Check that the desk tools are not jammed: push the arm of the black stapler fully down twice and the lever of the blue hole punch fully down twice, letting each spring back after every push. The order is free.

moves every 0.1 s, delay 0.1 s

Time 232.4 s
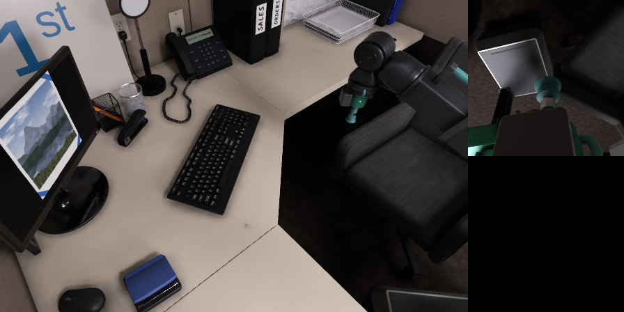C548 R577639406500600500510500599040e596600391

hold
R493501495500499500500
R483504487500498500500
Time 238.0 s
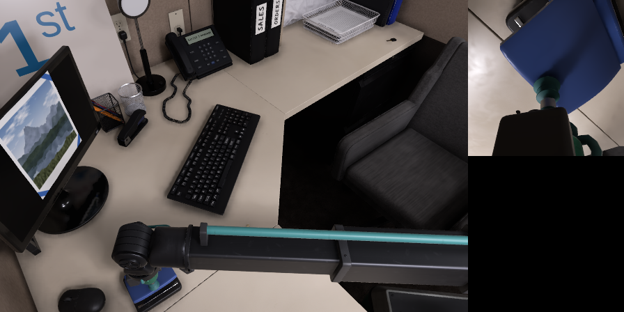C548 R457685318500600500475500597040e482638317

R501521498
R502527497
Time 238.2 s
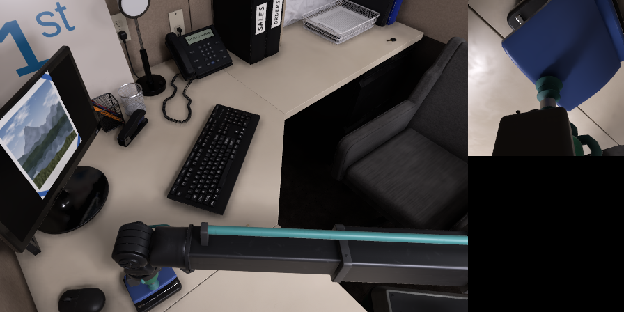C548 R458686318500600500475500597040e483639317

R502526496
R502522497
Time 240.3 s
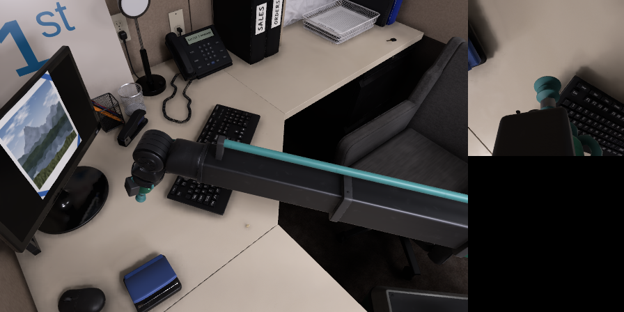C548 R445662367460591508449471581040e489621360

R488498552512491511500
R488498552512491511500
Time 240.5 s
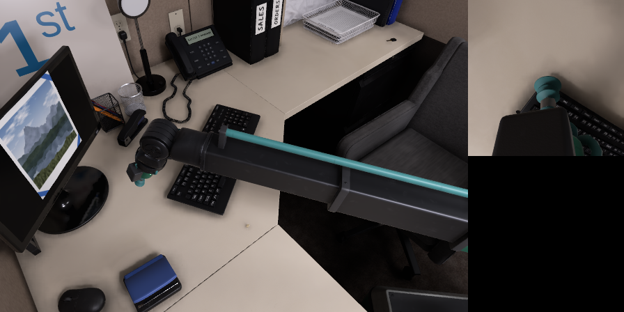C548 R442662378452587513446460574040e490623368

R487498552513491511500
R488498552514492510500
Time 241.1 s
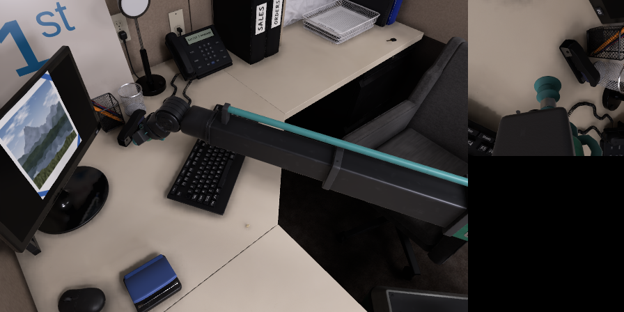C548 R434660410433569525447430548040e490629389

R488498553516496507500
R488498551516496506500
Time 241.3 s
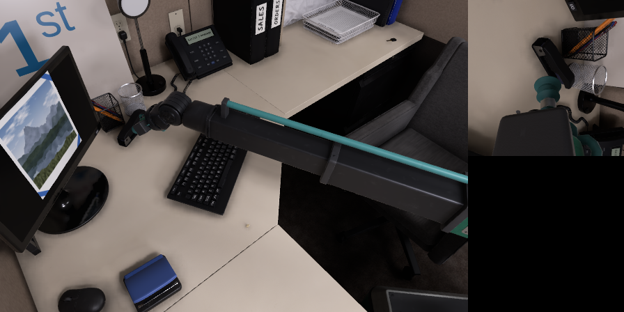C548 R431660425426560531450420534040e489633402

R488498551517496506500
R488498551517497506500
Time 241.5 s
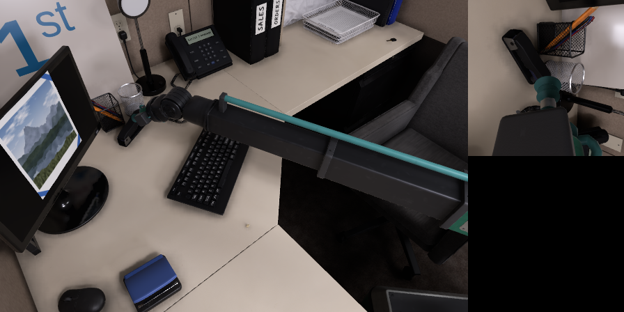C548 R429659433423554535452416526040e488635406

R488498552516498505500
R487498551516499504500
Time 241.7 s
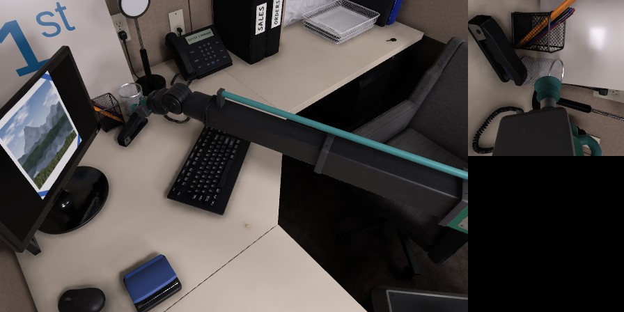C548 R426659445420546539456411513040e487638415

R488498550516499504500
R491498539514499504500
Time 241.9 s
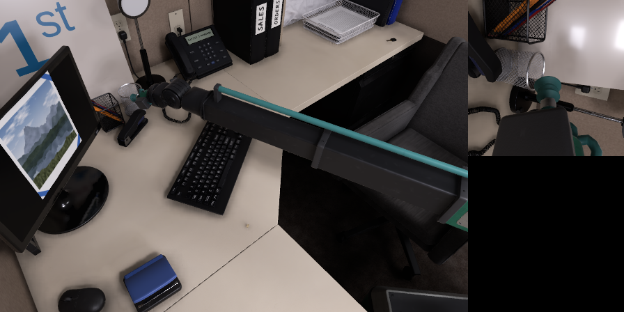C548 R423658456418538543459409502040e484641424

R494498530512499504500
R497499516507500502500
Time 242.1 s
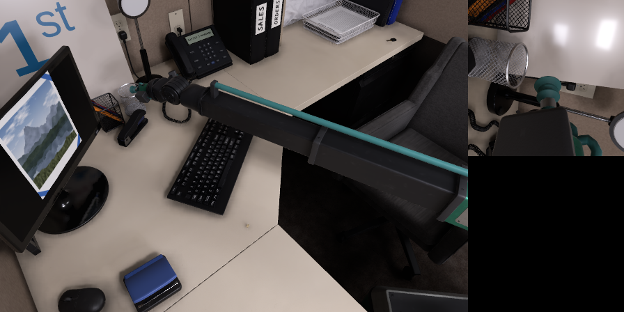C548 R421658465417531546461408491040e483644431

hold
hold
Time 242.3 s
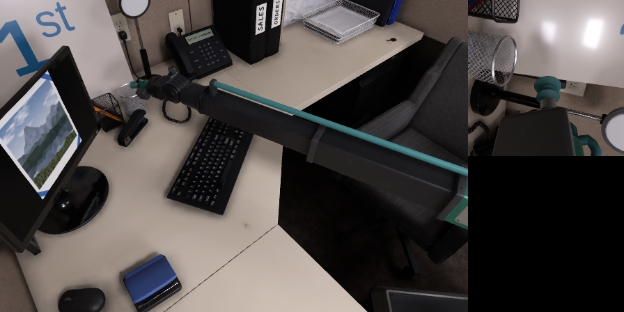C548 R420658469416526548463408486040e482645434

R500500499500500500500
R500501500
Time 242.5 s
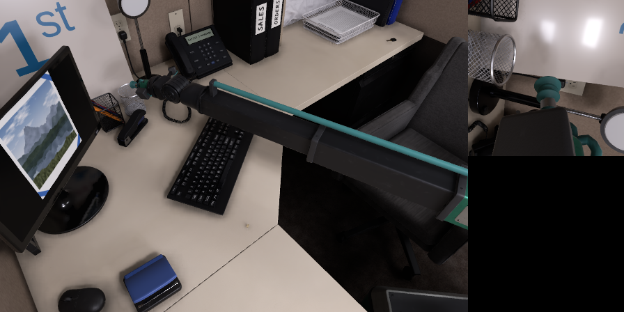C548 R420658469416526548463408486040e482645434

R500505500e500505500
R500512500e500513500
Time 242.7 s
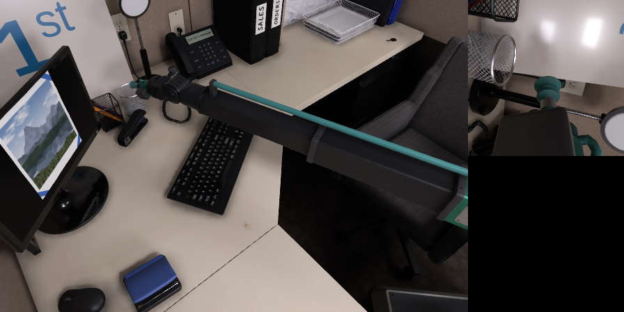C548 R420659469416526548463408485040e482646434

R499520500e500520500
R500525500e500525500
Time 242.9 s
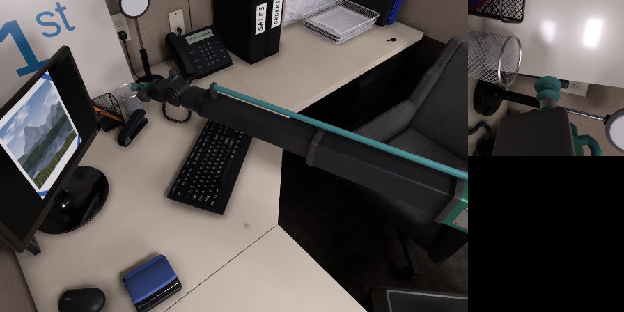C548 R420663469416526548463408485040e482651434

R500527500e500527500
R500526500e500526500
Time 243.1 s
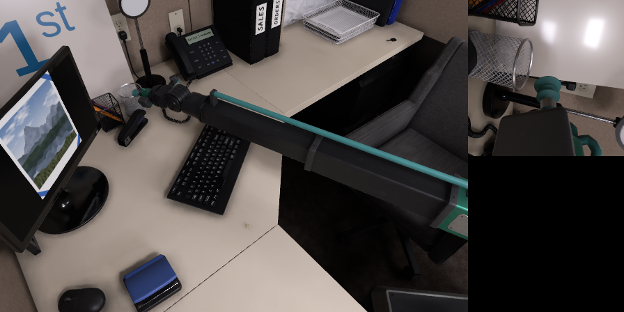C548 R420669469416526548463408486040e482657434

R500524499e500524500
R500519499e500520500
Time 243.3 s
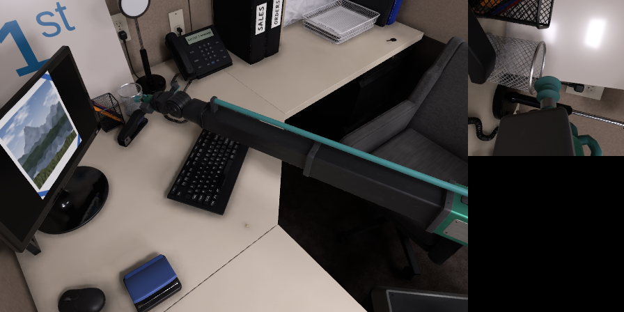C548 R420673469416526548463408486040e482660434

R500513500e500514500
hold
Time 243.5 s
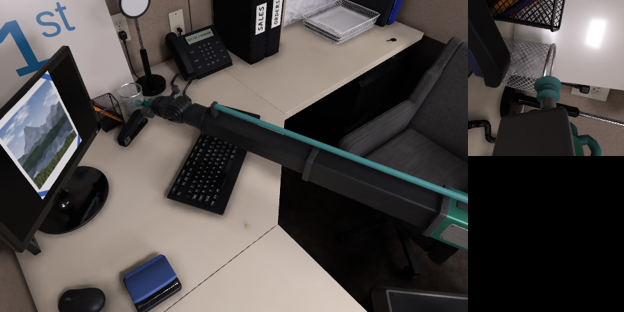C548 R420678469416526548463408485040e482665434

hold
hold
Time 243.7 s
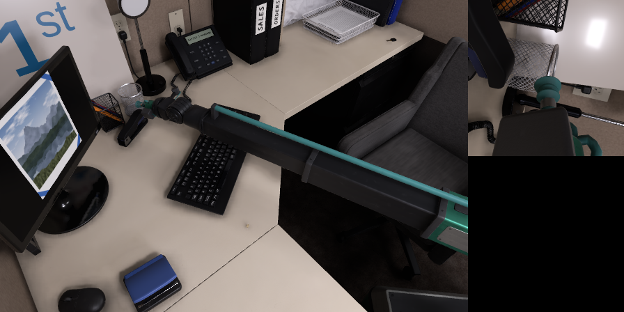C548 R420678469416526548463408485040e482666434

hold
hold
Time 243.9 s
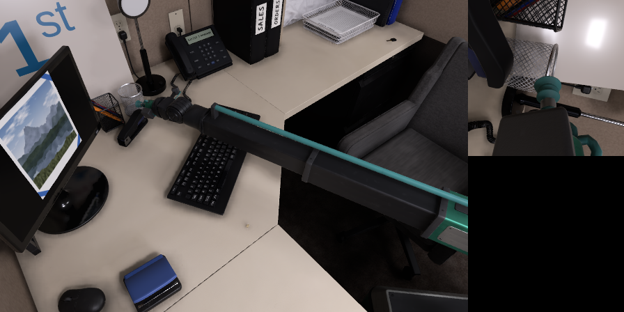C548 R420678469416526548463408486040e482665434

R495505504
R491510508
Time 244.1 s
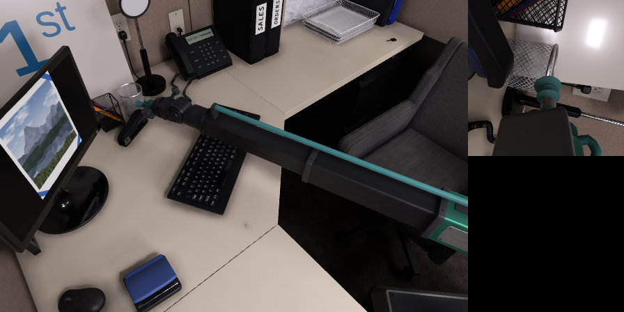C548 R419678470416526548463408485040e481666434

R489515509
R490518507
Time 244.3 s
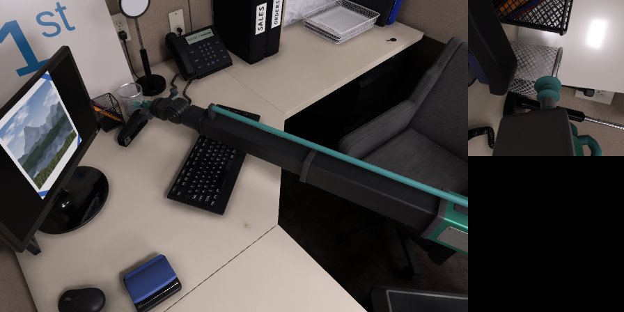C548 R417681472416526548463408485040e480667435

R493517504
R497514502
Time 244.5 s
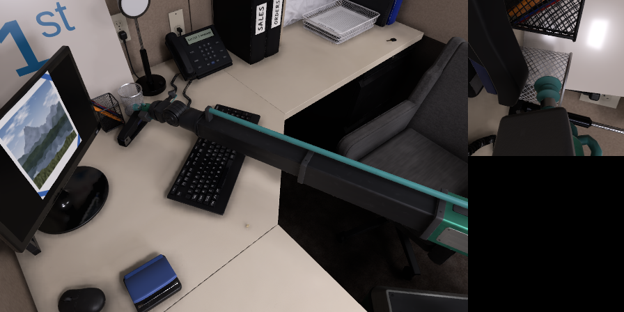C548 R415685473416526548463408485040e478671437

R499512501
R499513502
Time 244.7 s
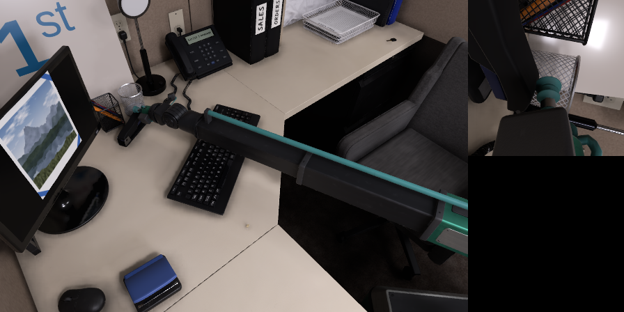C548 R415687473416526548463408485040e477675437

R498514503
R498516504
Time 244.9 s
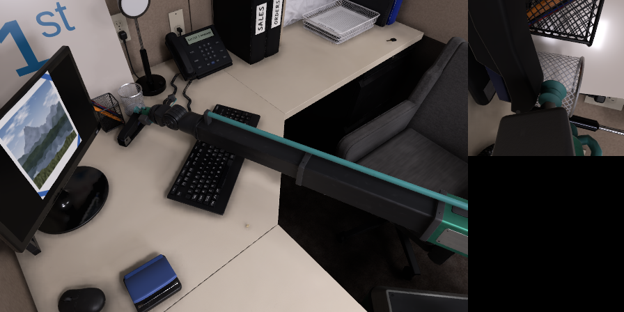C548 R414689473416525548464408485040e476676438

hold
R499512502
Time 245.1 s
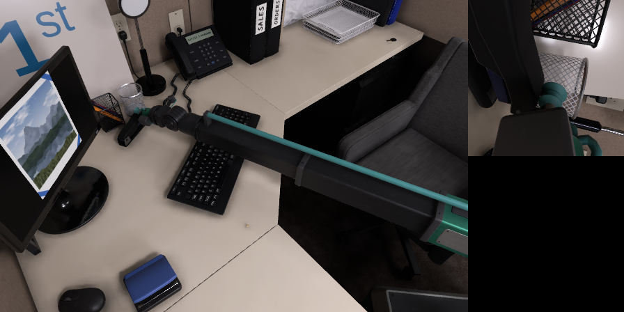C548 R414689473416525548464408485040e476677438

R499511502
hold
R499511502
R499515502
R499519503
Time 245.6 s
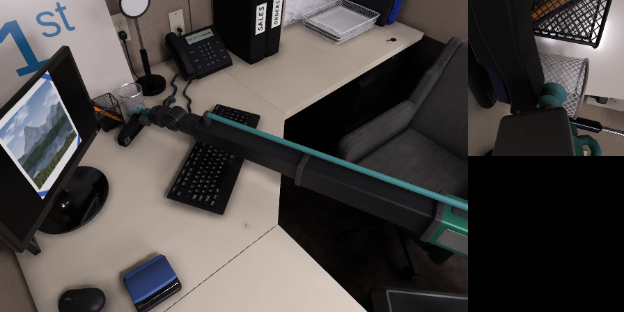C548 R414690474416525548464408485040e476677438

R498521503
R498522503
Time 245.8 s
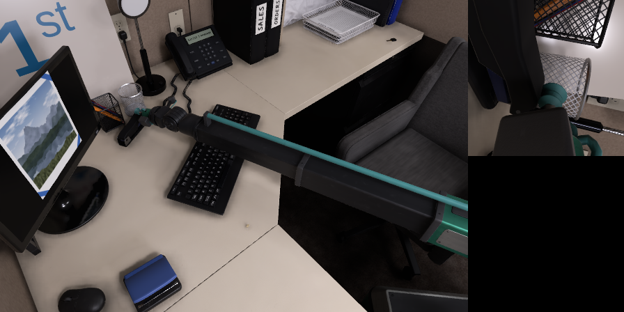C548 R414690474416525548464408485040e476678438

hold
hold
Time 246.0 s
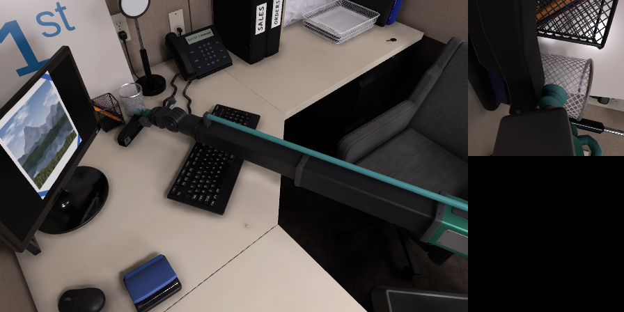C548 R414691474416525548464408485040e475679439

R499522503
hold
R499514502
R500506501
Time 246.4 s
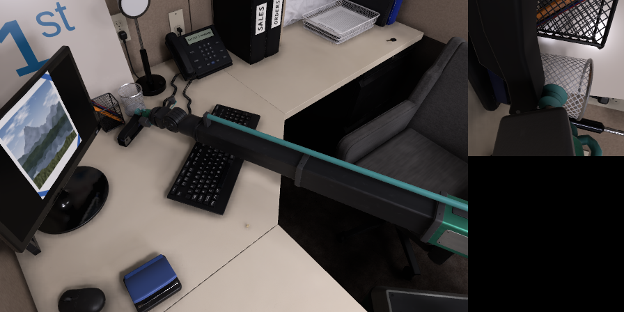C548 R414691474416525548464408485040e475679438

R502497499
R503491498
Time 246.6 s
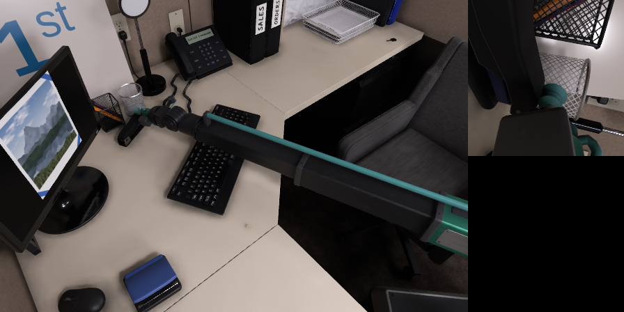C548 R414689473416526548463408485040e476676438

R502489499
R501488499
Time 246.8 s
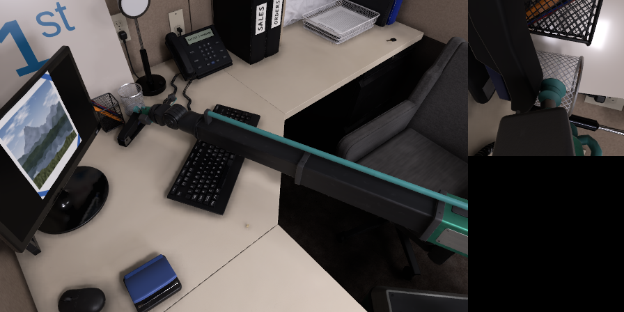C548 R415687473416526548463408486040e477673438

R500496499
R499510500
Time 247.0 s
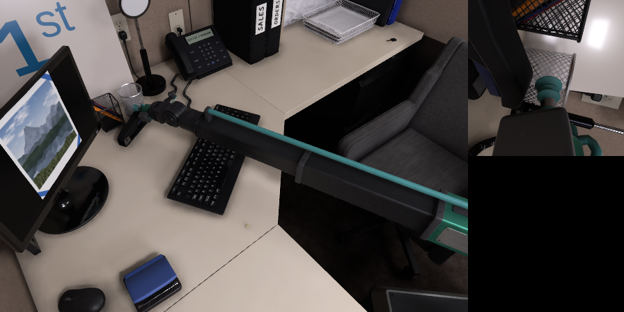C548 R415685473416526548463408486040e477672437

R498519503
R498522504
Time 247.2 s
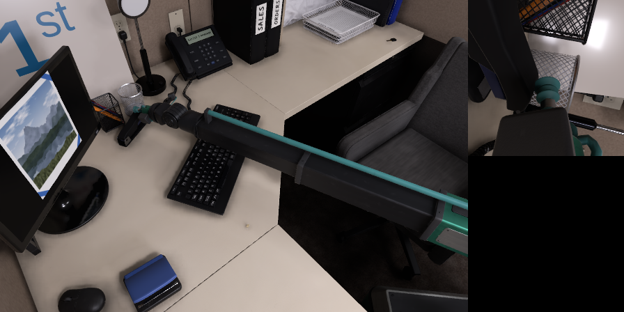C548 R415688473416526548463408485040e477675438

R497524505
R497525504
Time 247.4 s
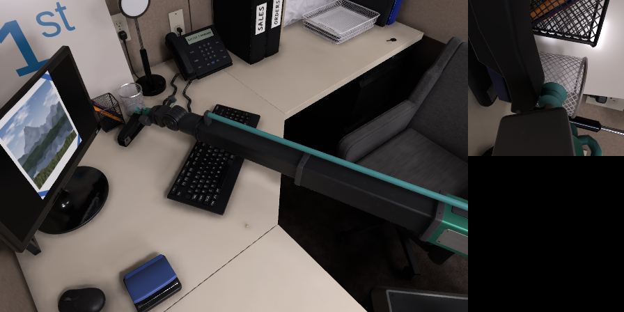C548 R414690473416525548464408485040e476677438

R497524504
R497523503
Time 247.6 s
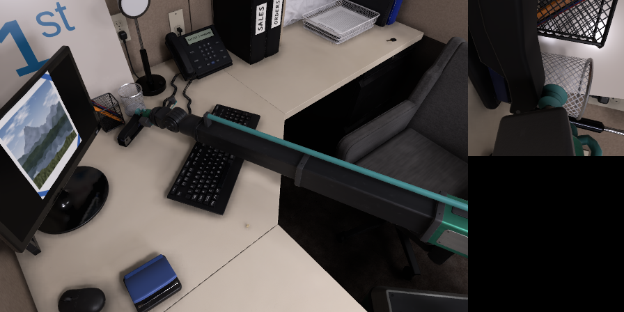C548 R414691474416525548464408485040e476679438

R497524503
hold
hold
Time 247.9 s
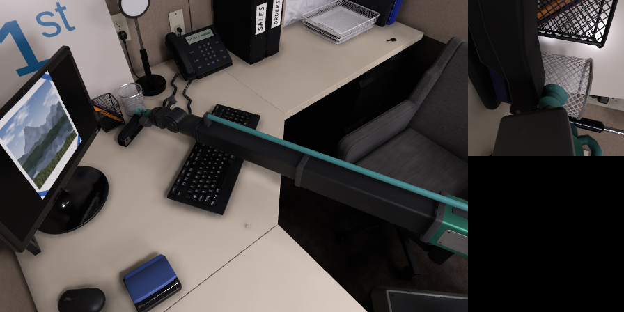C548 R414691474416524548464408485040e476679438

R498515502
R499506501
R500496499
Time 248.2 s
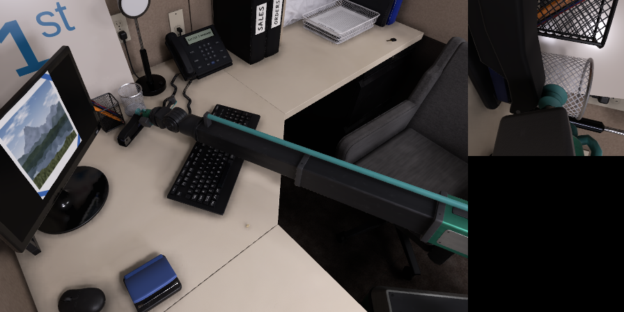C548 R414691474416525548464408485040e476677438

R502489498
R504481498
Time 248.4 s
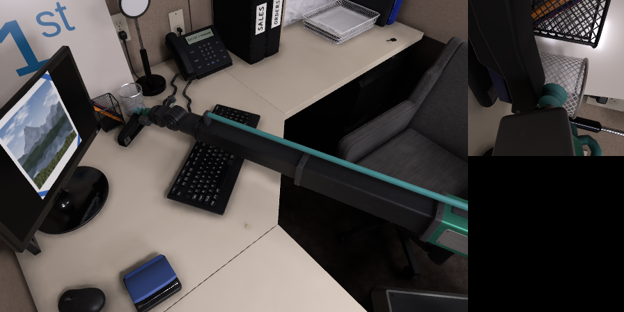C548 R414688473416526548463408485040e477674437

R506471496
R514464491
